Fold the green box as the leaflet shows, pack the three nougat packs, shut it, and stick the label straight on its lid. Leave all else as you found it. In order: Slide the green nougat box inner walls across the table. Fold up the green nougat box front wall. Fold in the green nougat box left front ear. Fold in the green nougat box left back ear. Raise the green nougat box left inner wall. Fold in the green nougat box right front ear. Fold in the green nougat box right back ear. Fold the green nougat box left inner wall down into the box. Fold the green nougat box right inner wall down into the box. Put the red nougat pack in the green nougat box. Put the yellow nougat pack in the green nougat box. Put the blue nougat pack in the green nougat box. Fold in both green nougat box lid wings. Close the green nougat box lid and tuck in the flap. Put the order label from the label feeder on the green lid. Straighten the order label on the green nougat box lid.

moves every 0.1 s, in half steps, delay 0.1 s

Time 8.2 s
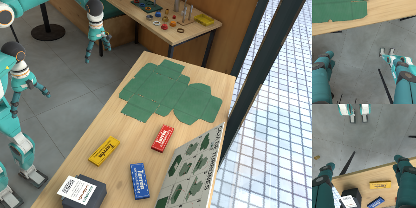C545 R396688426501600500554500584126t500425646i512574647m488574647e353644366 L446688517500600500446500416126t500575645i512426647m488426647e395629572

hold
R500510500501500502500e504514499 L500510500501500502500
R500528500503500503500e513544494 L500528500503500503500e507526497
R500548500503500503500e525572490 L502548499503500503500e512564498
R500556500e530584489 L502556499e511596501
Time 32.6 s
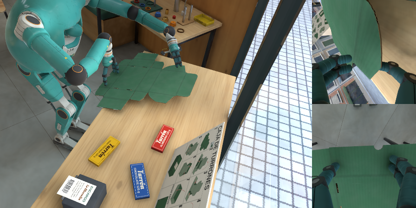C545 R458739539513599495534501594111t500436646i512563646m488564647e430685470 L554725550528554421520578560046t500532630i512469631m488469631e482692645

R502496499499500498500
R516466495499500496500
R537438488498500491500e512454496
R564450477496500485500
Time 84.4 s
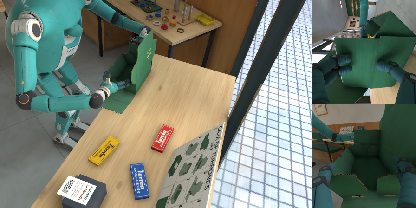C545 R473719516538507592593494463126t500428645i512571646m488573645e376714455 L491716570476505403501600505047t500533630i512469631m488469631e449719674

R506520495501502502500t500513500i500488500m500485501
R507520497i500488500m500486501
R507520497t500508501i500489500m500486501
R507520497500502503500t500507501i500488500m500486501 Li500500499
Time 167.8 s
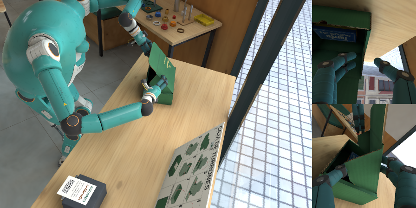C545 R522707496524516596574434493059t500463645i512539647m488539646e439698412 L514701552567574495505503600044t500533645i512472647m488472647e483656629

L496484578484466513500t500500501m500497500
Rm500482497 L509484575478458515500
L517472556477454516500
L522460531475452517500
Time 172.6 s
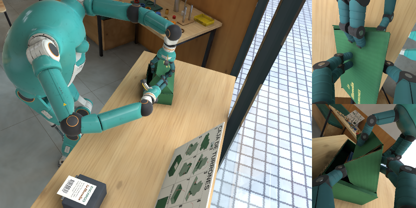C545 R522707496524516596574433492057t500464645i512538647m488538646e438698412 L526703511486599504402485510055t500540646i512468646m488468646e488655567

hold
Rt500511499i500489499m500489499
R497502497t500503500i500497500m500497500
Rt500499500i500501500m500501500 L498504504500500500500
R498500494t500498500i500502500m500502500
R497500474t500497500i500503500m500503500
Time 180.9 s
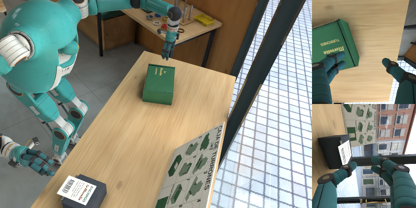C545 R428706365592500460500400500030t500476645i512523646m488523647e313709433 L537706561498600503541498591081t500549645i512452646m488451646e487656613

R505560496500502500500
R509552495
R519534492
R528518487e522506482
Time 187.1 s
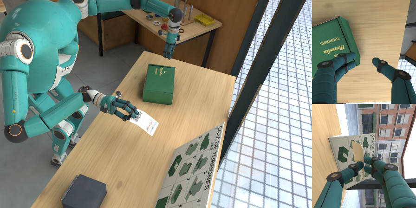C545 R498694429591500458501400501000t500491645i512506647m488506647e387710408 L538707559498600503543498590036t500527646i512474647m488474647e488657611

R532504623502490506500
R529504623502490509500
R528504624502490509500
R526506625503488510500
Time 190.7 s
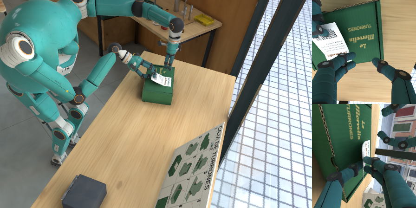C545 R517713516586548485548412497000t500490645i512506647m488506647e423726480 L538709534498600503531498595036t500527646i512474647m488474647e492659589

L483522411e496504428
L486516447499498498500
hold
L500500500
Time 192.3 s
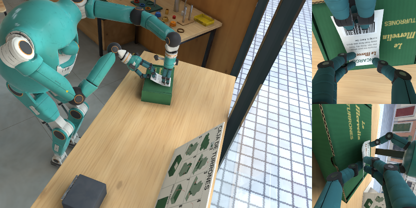C545 R516713516586548485548412497000t500490645i512506647m488506647e423726480 L535717517499600502527498596036t500527646i512474647m488474647e492662575

L498518501
Ri500498499 L498522501
L498526501
Rt500503499 L498528501
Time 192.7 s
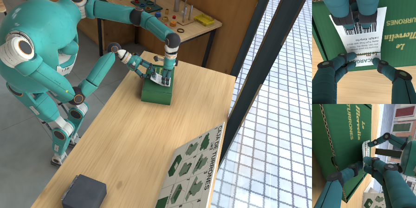C545 R516713516586548485548412497000t500490645i512506647m488506647e423726480 L535718516500600502527498596035t500527645i512475646m488475646e492663575

hold
L500528503
hold
Rt500502499m500499500 Lt500496500i500502500m500503500
R502498499t500501500i500499500m500499500 Lt500493498i500505499m500505499
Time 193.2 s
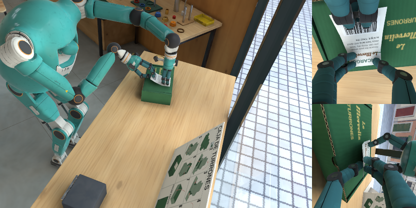C545 R516713516586548485548412497000t500490646i512506647m488506647e423726480 L535718516500600502527498596035t500528645i512475646m488475646e492663575

R502496499t500499500i500501500m500501500 Lt500491498i500506499m500507499
R502494499t500498500i500502500m500502500 Lt500492498m500506499
R502494499t500496500i500504500m500504500 Lt500494499
R497490500t500496499i500505500m500505500 L499524506503500503500t500498500i500501500m500503500
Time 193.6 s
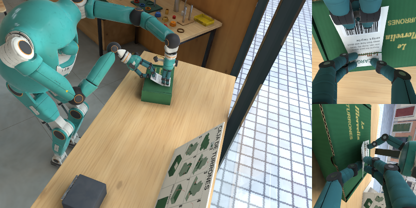C545 R516712516586548485548412497002t500488646i512507647m488507647e423726480 L535719516500600501528499596026t500522643i512480645m488478645e492664575

R493486501t500492499i500510500m500510500 Lt500500501i500499501m500501501
R483484501t500494498 Lt500502501i500498501m500500501
R473482504t500497498i500506500m500506500 Lt500503502i500497501m500499501
R467482506t500501497 L502524506t500504502
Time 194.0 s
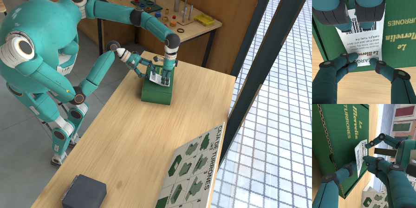C545 R514710516586548485548412497023t500476647i512516647m488516647e424726480 L535719516499600501528499596024t500520643i512480645m488479645e492664575

R465482508t500504497 Li500496501m500497501
R464486506t500505497 Lt500505502m500497502
R467486506t500507497 Li500496502
R483494504t500505498 Lt500506502m500497502
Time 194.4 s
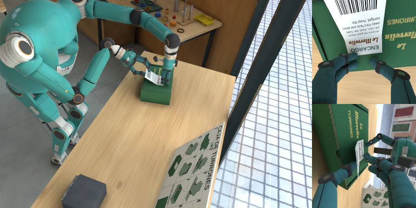C545 R507707517587548485548412497023t500477645i512517647m488517647e422727481 L535719516499600502528499596025t500520643i512478645m488478645e492664575

Rt500505499
hold
hold
Rt500500501
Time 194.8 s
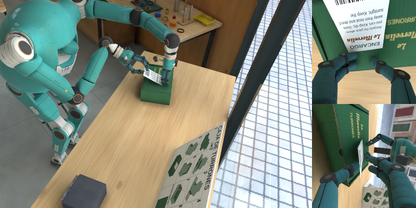C545 R505706518586548485548412497018t500482644i512517647m488517647e421727481 L535719516500600501528499596026t500521643i512477645m488479645e492664575

hold
R506502498t500499502
hold
R506504498t500499501
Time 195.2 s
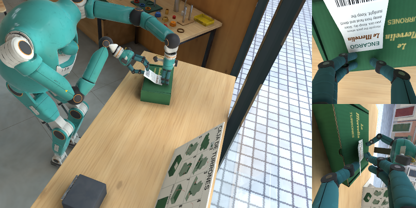C545 R506706517586548485548412497018t500482645i512517647m488517647e422727481 L535719516500600501528499596026t500521643i512477645m488479645e492664575

L504524505
Rt500499500
hold
Rt500501500i500494500m500495500 L504518505t500503502i500501501m500500501
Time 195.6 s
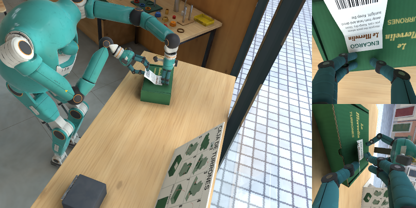C545 R506706517586548485548412497019t500481646i512517647m488517647e422727481 L535719516500600501528499596026t500521643i512477645m488479645e492664575

Rt500501500 L504500505t500497500i500506500m500504500
Ri500494500m500495500 L504480515503504500500t500490497i500511498m500509498
Ri500494500m500494500 L504466543501512502500t500485495i500514496m500513497
Ri500494500m500494500 L504464572500520500500t500487496i500512497m500512497
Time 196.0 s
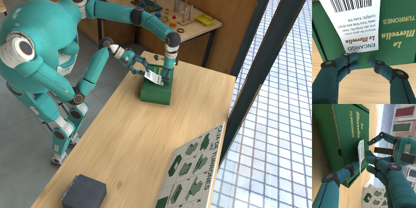C545 R507706517586548485548413497013t500482646i512512647m488512647e422728481 L535716518499600503530498595015t500515642i512484645m488484644e492663576

Ri500494500m500494500 L506474590500528500500t500507504i500495503m500495503e501482584
R501502502t500501500i500497500m500497500 L504486572501522502500
Rt500502499i500499499m500499499 L502494532501510502500i500491503
hold
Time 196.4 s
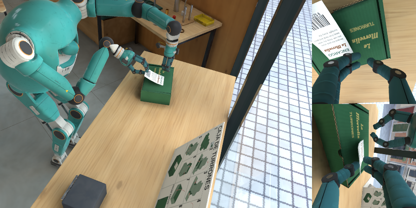C545 R507706517586548485548412497007t500482646i512506647m488507647e422728481 L536711534499600503545498589017t500517645i512484646m488483646e492659591

Rt500503499i500499499m500499499
hold
R500500500t500502500 L500500500t500501500
R500500500 L500500500
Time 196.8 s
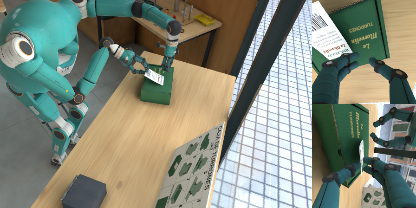C545 R507706517586548485548412497004t500485645i512505646m488506646e422727481 L536711534499600503545498589021t500520645i512481647m488481647e492659591

hold
hold
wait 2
R500502500 L500500510500502500500
R500504500 L502500524500508500500
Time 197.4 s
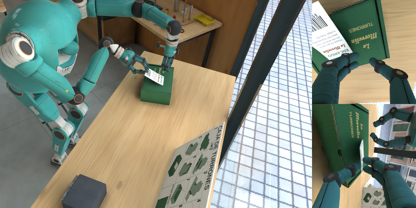C545 R507706517586548485548412497003t500486645i512505646m488506646e422727481 L536711534499600503545498589022t500520645i512481647m488481647e492659591

L504494556498518501500
L504488584498526501500
L505484599500530500500
L506484593500528500500
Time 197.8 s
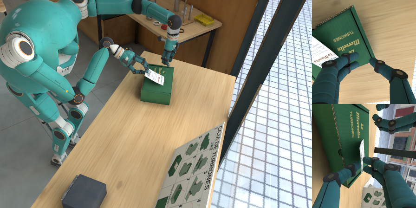C545 R507707517586548485548412497003t500486645i512505646m488506646e422728481 L537709548499600502558499582022t500520645i512481647m488481647e491659601

L502490557500518500500
L501496520
hold
hold
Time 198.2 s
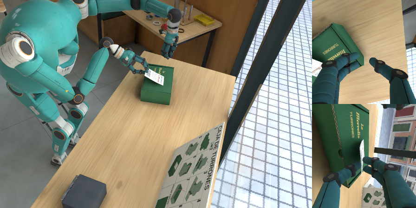C545 R507707517586548485548412497003t500486645i512505646m488506646e422728481 L537707558499600502566499575022t500520645i512481647m488481647e488658611

hold
hold
R498500501
R496498501
hold
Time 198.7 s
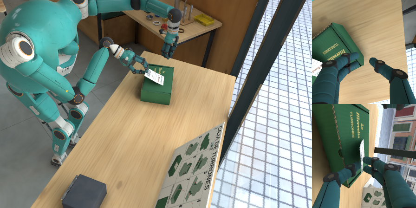C545 R506707517586548485548412497003t500486645i512505646m488506646e422728481 L537707558499600502566499575022t500520645i512481647m488481647e488658611

R498500501
hold
hold
hold
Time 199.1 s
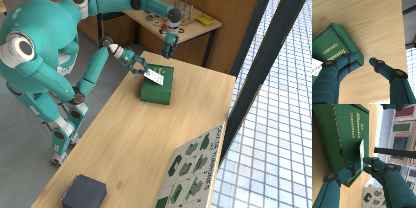C545 R506706518586548485548412497003t500486645i512505646m488506646e422728481 L537707558499600502566499575022t500520645i512481647m488481647e488658611

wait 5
Rt500502500i500498500m500499500
hold
Ri500498499m500498499
Rt500502499i500498499
Rm500498500
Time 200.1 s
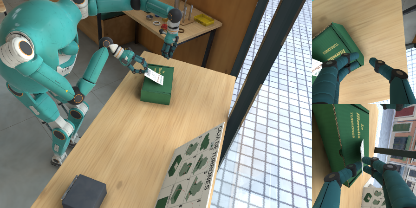C545 R506706518586548485548412497000t500487645i512504646m488505646e422728481 L537707558499600502566499575022t500520645i512481647m488481647e488658611

hold
Rt500501500
hold
L499500498500498500500t500504500i500495500m500496500
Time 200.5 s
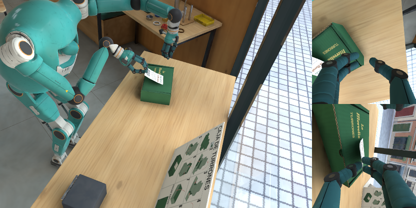C545 R506706517586548485548412497000t500488644i512503645m488504646e422728481 L537707558499600502566499575022t500520645i512481647m488481647e488658611

R506494498502504499500 L496500498501484502500t500513500i500487500m500487500
R513486497502506499500m500498499 L493500498503468500500t500520500i500479500m500479500
R519488498502506499500 L490500498502460499500t500525500i500474500m500474500e500492503
R520492499502506499500 L490500498502458499500t500527500i500472500m500472500
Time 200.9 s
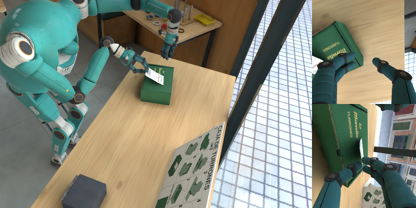C545 R507705517586548483548412496000t500488645i512503645m488504646e423727482 L537707558498600503557498582043t500531645i512471647m488471647e488658610

R519500498501506502500 L490500498502458499500t500528500i500472500m500473500
R519506498501504502500 L492498496502460499500t500528499i500472499m500472499
R514516499501504502500 L492500496503460500500t500518500i500481499
R509518498501502504500 L492500496503462500500
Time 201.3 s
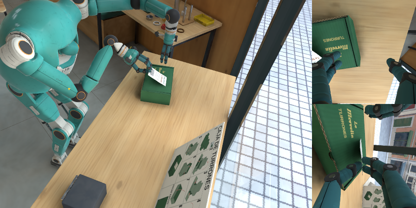C545 R511705517585548480548413493000t500488645i512503645m488503646e425725484 L534707557499600505529496596111t500565646i512437647m488437648e488657611

R502514499 L494500499502476499500t500505500i500497500
Lt500502500
hold
hold
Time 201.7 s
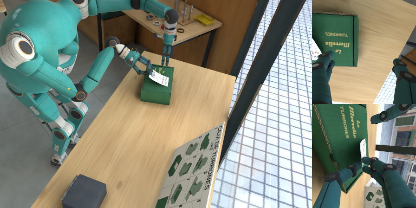C545 R512708516584550480550414492000t500488645i512503645m488503646e425725484 L533707557499600506511494599126t500576646i512426647m488426646e488657611

R502504499501500504500 L498502478
R503510500502500509500 L497504458
R503512500502500512500 L496508450
R501512502502500512500 L495510453
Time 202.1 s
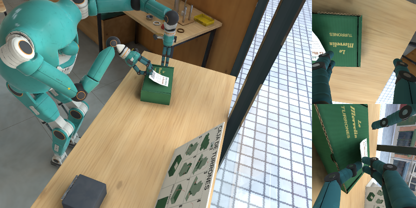C545 R513709516583553480552415491000t500488645i512503645m488503646e425725485 L533707552499600506511494599126t500576646i512426647m488426646e489657607

R501512502502500512500 L495512453
R502512499502500512500 L496512454
R502512499502500512500 L495516453
R502512499502500512500 L495516458e505502468
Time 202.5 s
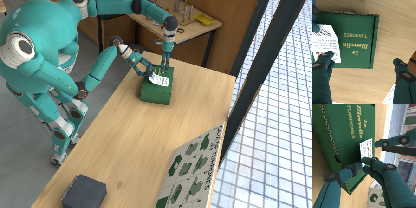C545 R513712517578560481559420491000t500488645i512503645m488503646e426723487 L532710542499600506511494599126t500576646i512426647m488426646e491659599

Ri500499500 L497510474
hold
L499502498
R500500500
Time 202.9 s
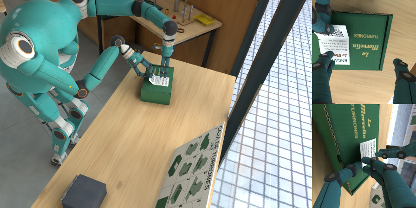C545 R513713516574564481563423490000t500488645i512503646m488503646e427722487 L532712536499600506511494599126t500576646i512426647m488426646e492660595

Rm500498499 L500502500
L500512500
L499524498
L499526498
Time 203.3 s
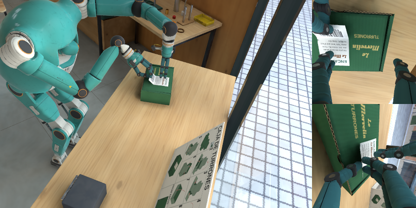C545 R513713516574564481563423490000t500488645i512503646m488503646e427722487 L531714536499600506511494599126t500576646i512426647m488426646e492660595

L500522497
L499518498
L500518500
L500516500
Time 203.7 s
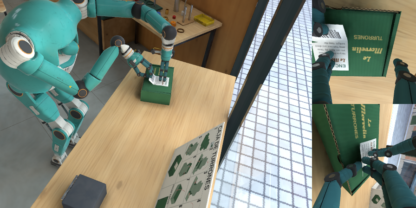C545 R513713516574564481563423490000t500487645i512503646m488503646e427722487 L531718536499600506512494599126t500576646i512426647m488426646e492663595

L500518500
Rt500502499
hold
L500514500m500501501
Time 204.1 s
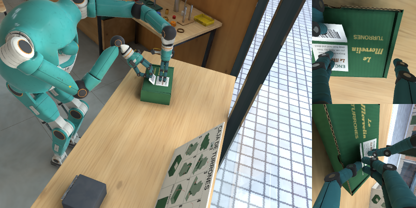C545 R513713517575564481563423490000t500487645i512503646m488503646e427722487 L531719536500600504512496599126t500576646i512426647m488425646e492664596

hold
Li500501500
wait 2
Rt500501500m500499500 L499516498507500499500m500502501
Rt500499500i500501500m500501500 L499520498
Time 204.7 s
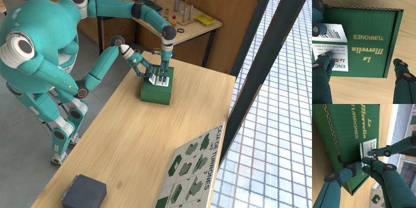C545 R513713517575564481563423490000t500487645i512503646m488503646e427722487 L531719536500600503512497599126t500576646i512425646m488425646e492664596

Rt500498500i500503500m500502500 L499522498509500498500
Rt500496500i500504500m500504500 L499524498509498498500
Rt500496500i500505500m500505500 Li500502501
Rt500496499 L500524500510500500500
